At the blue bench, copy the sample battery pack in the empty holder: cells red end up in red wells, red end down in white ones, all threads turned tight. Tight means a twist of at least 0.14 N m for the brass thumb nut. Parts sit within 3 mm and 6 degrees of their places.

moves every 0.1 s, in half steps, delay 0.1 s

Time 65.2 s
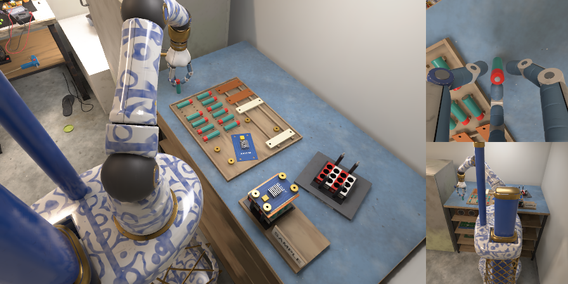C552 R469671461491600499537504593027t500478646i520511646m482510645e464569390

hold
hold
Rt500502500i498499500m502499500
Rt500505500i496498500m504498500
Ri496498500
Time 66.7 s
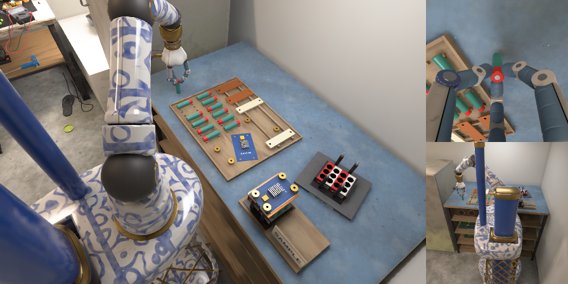C552 R469671461500600500537500593014t500485646i514507647m487508646e459569390

R501466499i494497497
R501466499
R500478500
hold
hold
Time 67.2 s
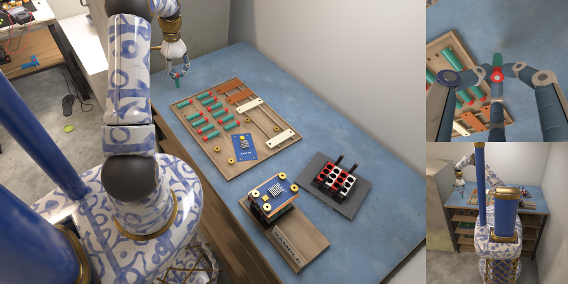C552 R469663460500600500538500593014t500485646i513508646m487507646e459565387

hold
R501466499
R503430497
R515414487500496500500
R534418474500492500500e509462465
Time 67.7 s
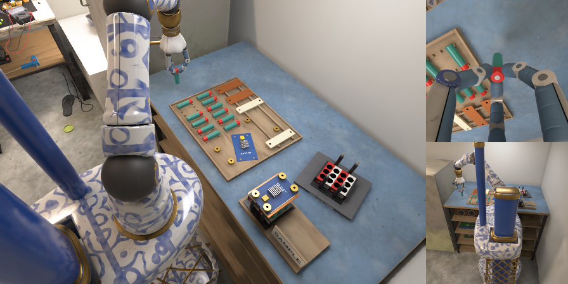C552 R469658461500600500537500593014t500485646i513508646m487507646e459563385

R557446458499484501500e519460460
R576476442499478501500e531462460
R587492437499476501500
R588498435497476500500
R588498435499476499500
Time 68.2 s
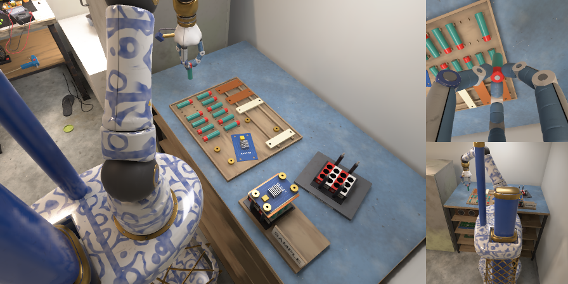C552 R483644450499600500525500597014t500485646i513508646m487507646e466552374

R588498435500476500500
R585498435499476501500
R585500435497476500500
R587500437499476499500
R587498437499478499500
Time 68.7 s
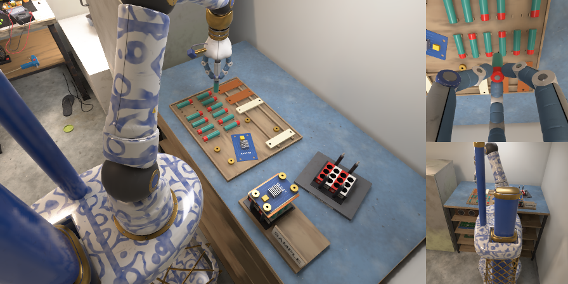C552 R507643432499600500502500600014t500485646i513508646m487507646e475547364

R587498434499478501500
R587500437499476501500
R587500437499476499500
R587500437499476499500
R588498435500476500500
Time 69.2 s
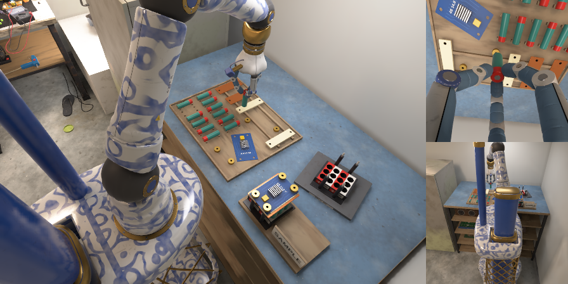C552 R533643412499600499477501597014t500485646i513508646m487507646e485545357

R588498435500476500500
R585500435500476500500e535512490
R587500437499476499500
R587500437499478499500
R585500435500478500500
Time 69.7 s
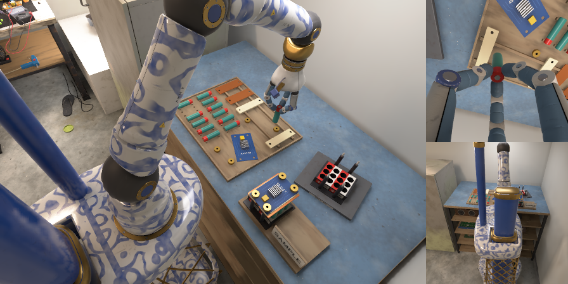C552 R557643394499600499455501589014t500485646i513508646m487507646e495548353

R587500437500476500500
R587498437500476500500
R588500435499476499500
R587502434500476497500
R584506437501478499500
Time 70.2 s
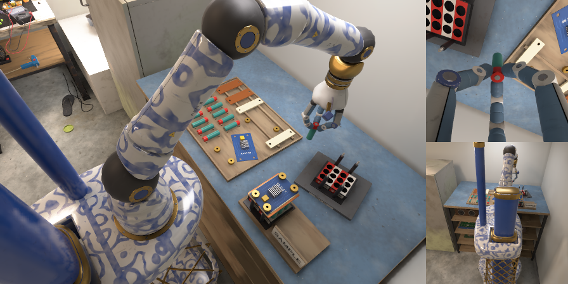C552 R578643378499600498438501579014t500485646i513508646m487507646e510555348

R577516444500480500500
R549540464499486499500
R520562486
R503558497
R500542500
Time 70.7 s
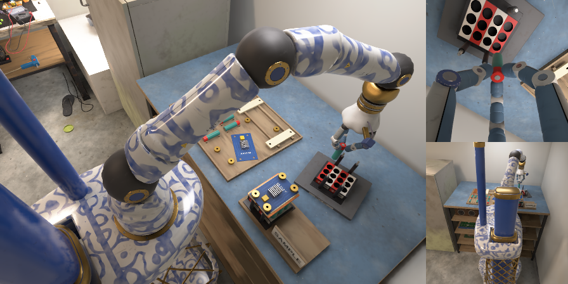C552 R597652364499600497425501567014t500485646i513508646m487507646e522565344

R499522501
hold
hold
hold
R497508494504500499500
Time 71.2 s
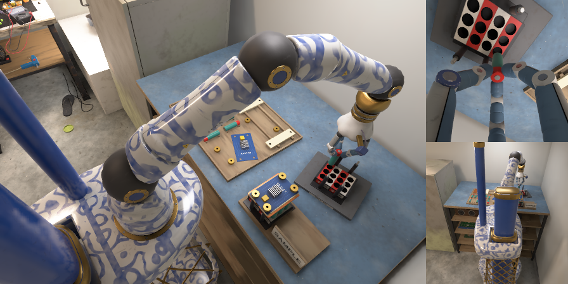C552 R597658364500600497426502567014t500485646i513508646m487507646e523567345

R496516487506500497500
R497512489
R500506497
R500508500
R500514500
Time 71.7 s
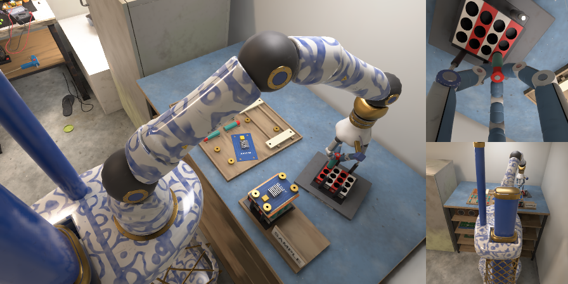C552 R596660362501600500426501567014t500485646i513508646m487507646e523566343

R500524500
R500530500
R500520500
hold
hold
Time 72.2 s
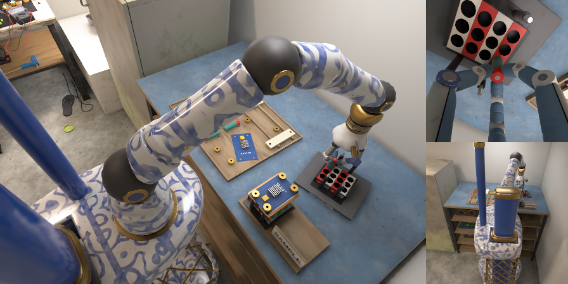C552 R596666362501600500426501567014t500485646i513508646m487507646e524568343

hold
Rt500502499i497498499m504498498
Rt500499500i499500500m501500500
Ri501500500m499501500
Rt500499500i501501500m498501500
Rt500498500i502501500
Rt500498500m498501500
Rt500498500
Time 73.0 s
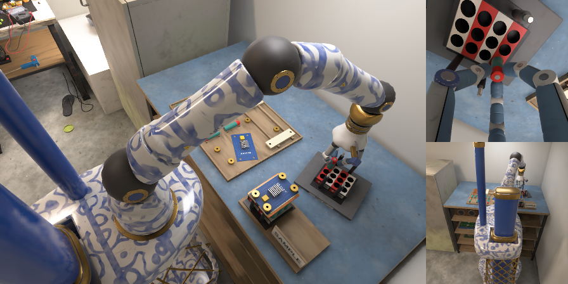C552 R596666362501600500426501567018t500483646i515509647m485508647e524568343

Ri501501500
Rt500499500m499501500
Rt500499500
R499484499t500496500i503502500m497502500
R497458500
R480448512
R450458532500502500500e456458516
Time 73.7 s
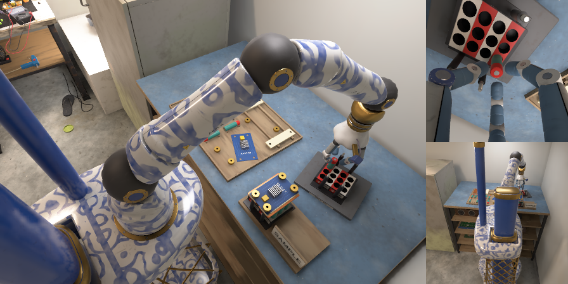C552 R596662362501600500426501567027t500478646i518511647m481511647e523566343

R424474549500506500500
R413488555499506501500
R412498556500504503500
R410500558500504503500
R407498558499506501500
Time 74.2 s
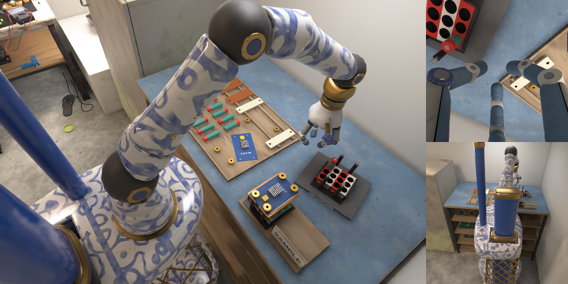C552 R577656375502600500428501570029t500477646i519511647m481511647e509555347

R409498556500506500500
R410500558501506501500
R410500558500506503500
R409500556499504501500
R410500555499504501500
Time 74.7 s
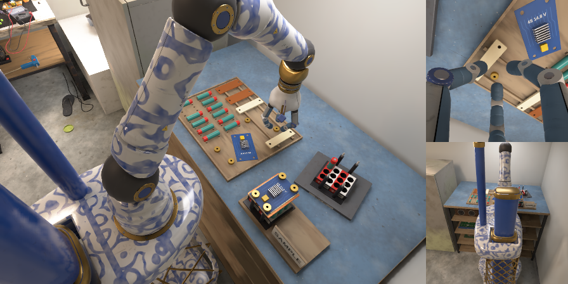C552 R552656391501600500432501574029t500477646i519511647m481511647e496548352

R412498556501506501500
R410500558501506501500
R409500556499504501500e459494522
R412498556499504501500
R410500558501506501500
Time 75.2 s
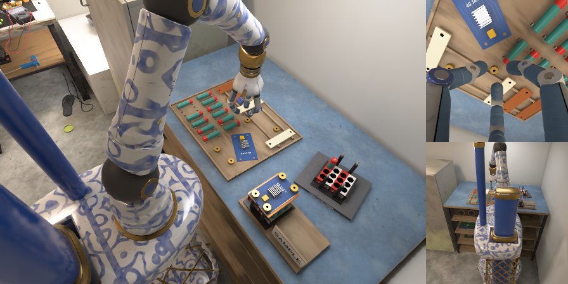C552 R528656407501600500436501577029t500477646i519511647m481511647e485545356

R410500555501506501500
R409500556501504501500
R410500558500504500500
R410500558500506500500
R412500556501506501500
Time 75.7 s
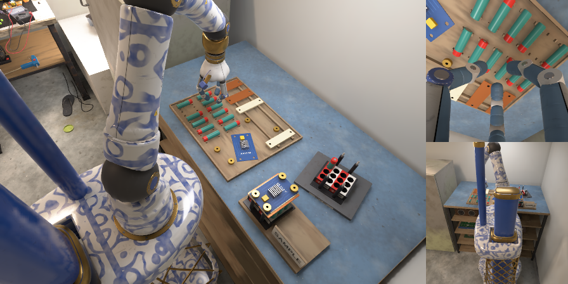C552 R503656423501600500440501580029t500477646i519511647m481511647e476546362

R412504556501506501500
R412510556501506501500
R424530546
R447556532501502501500e477532544
R471570519
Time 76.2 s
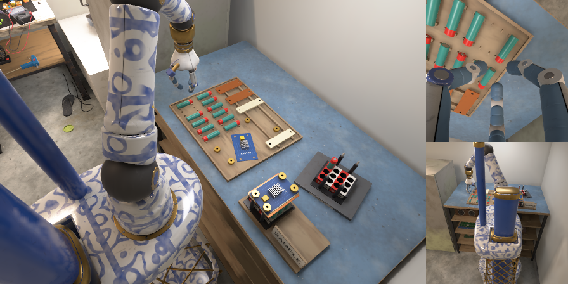C552 R479659438501600500444501583029t500477646i519511647m480511647e468550372

R489572509
R499554501
R501526499
R500506497500500500500
hold
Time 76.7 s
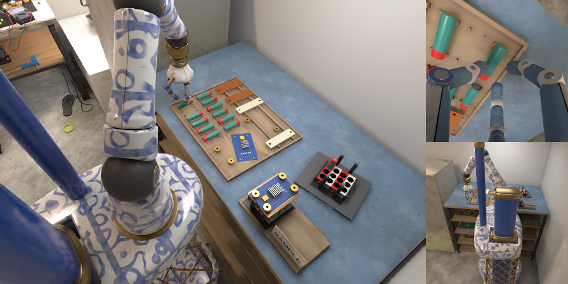C552 R475674441500600500445500583029t500477646i519511647m480511647e466558380

hold
hold
hold
R503498500
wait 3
R500516500
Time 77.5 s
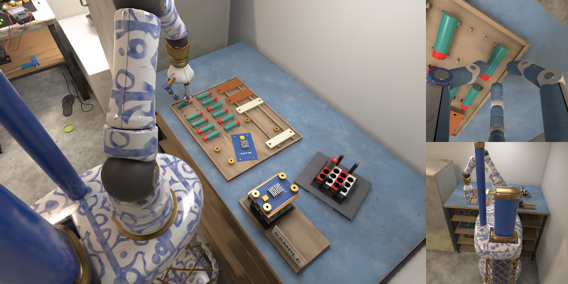C552 R476674441500600500445500583029t500477646i519511647m480511647e466558380

R501532501500502500500
R501536501
R501528501
R500516500
hold
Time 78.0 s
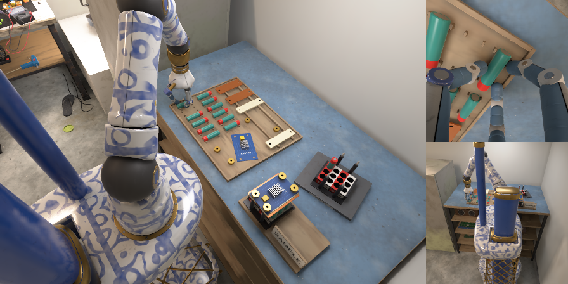C552 R476681441500600500445500584029t500477646i519511647m480511647e467561383

hold
Ri498498500m502499500
Ri496497500m504498500
Ri496497500
Ri495497500m504498500
Ri495497500m504498500
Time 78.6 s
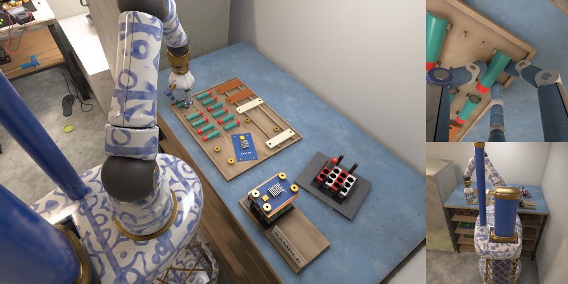C552 R476681441500600500445500584025t500477647i516509647m483510647e467561383

Ri495497500m504497500
Ri495497500m504497500
Ri494497500m501499500
Rt500503499i497498498m503498498
Rt500504499
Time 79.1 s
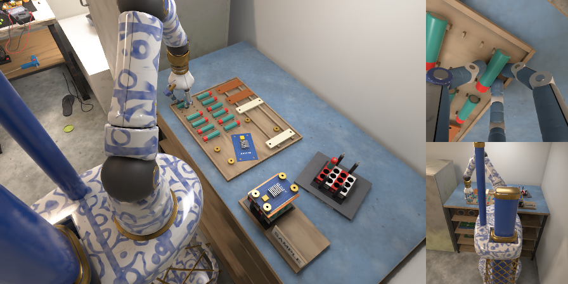C552 R476681441500600500445500584019t500476647i512507648m487508647e467561383

hold
Rt500503499i500498499m500498500
hold
hold
R500466500
R499436499
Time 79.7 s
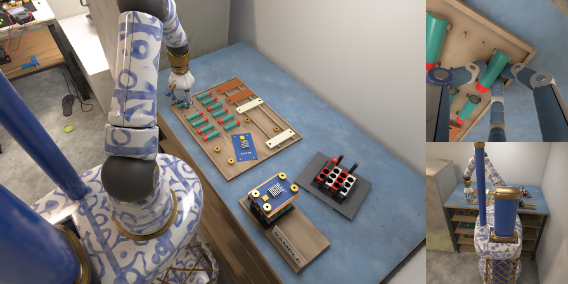C552 R476681441500600500446500584018t500476647i511507646m489507646e467562383

R490436496497500506500
R483454495492500514500
R482472496486500523500
R483486495481500529500
R480494495479500533500
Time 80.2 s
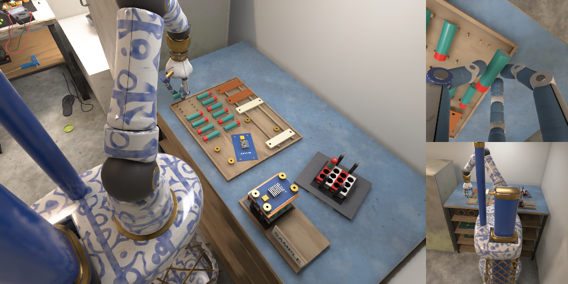C552 R473668440491599495446500584018t500476647i511507646m488507646e469557379

R477498495478500534500
R476500493478500534500
R474502492478502534500
R474504492479502533500
R474504492479500533500
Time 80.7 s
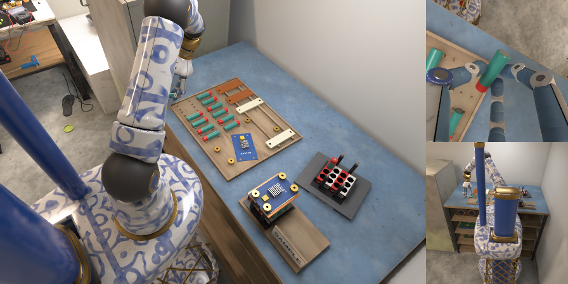C552 R465667437462589476446500584018t500476647i511507646m488507646e479567385

R476504493479500533500
R479506493479500533500
R482512493479500533500
R483518495481502529500
R486532495488502519500
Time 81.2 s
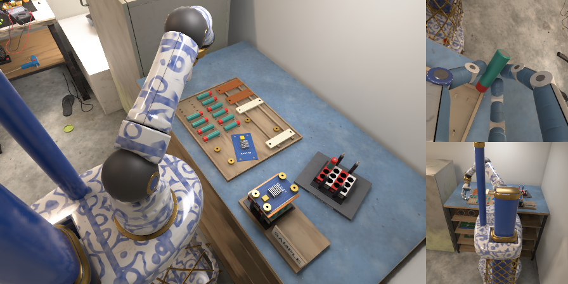C552 R458668435438568460446500584018t500476647i511507646m488507646e487582392

R486542495496500507500
R490530496
hold
hold
hold
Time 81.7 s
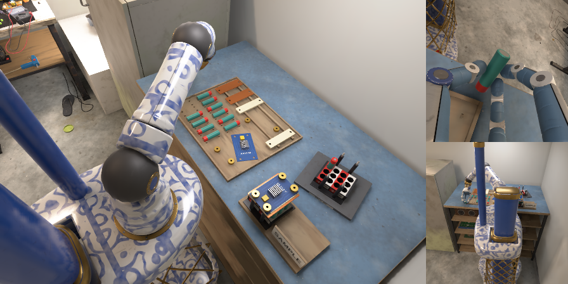C552 R455675434432560457446500584018t500476647i511507646m488507646e489590395

R504510504501500499500
R507520507503500497500
R510516507
R513506507
R511500508499500499500
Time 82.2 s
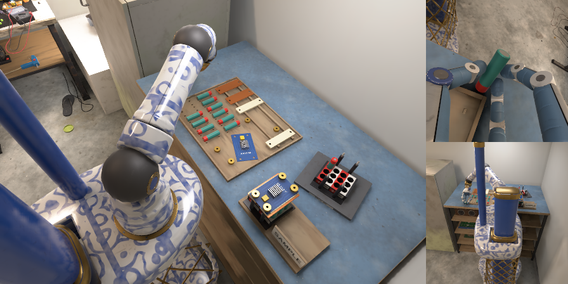C552 R457678435433561458446500584018t500476647i511507646m488507646e489593396

R510498507496500499500
R509498506494500500500
R510500507493500502500
R510502510493500502500
R509502508494500500500
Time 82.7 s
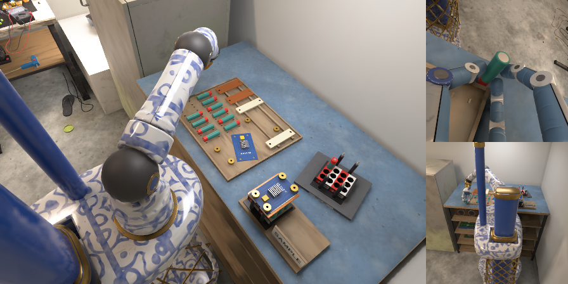C552 R460678437433559455446504584018t500476647i511507646m488506646e489597397

R507502507494500500500t500504499m502499499
R507502507
R506502503497502500500
hold
R500500500500500500500
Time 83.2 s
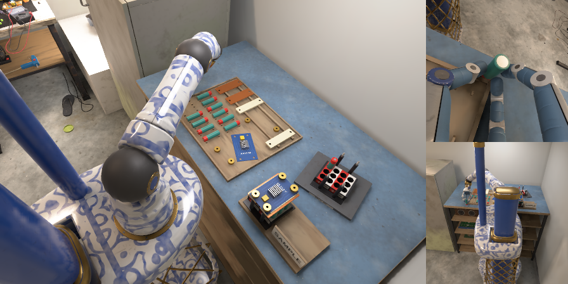C552 R462679439433557453447507584016t500477647i512507646m490506646e489603399

hold
R500500500503500497500t500502499
R499496499511498486500t500501500i500499500
R497492497521498473500t500499500i501500500m499500500e474414486
R497488494524498467500i501501500m498501500e467398476
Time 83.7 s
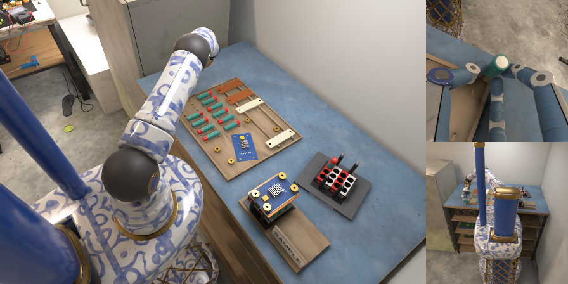C552 R462679439436562455447506584016t500477647i512507646m490506646e488599398

R498482493525498466500t500498500i502501500m498502500e461398471
R497480492526498464500t500498500i502501500m498502500
R494480492525498466500i502501500m498502500
R494480492525498466500t500501500i505503500m494503501
R497482492525498466500t500503500
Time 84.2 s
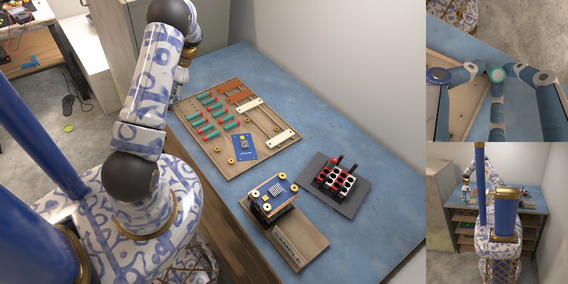C552 R461675438460587471447503585022t500475647i514509646m488508645e478573390

R496482490525498466500t500503500
R493484490526498464500t500502500m498501500
R494486492526498464500i501500500
R494490492524498467500t500503500i498498500m502499500
R496496496514500480500t500506500i496497500m504498500
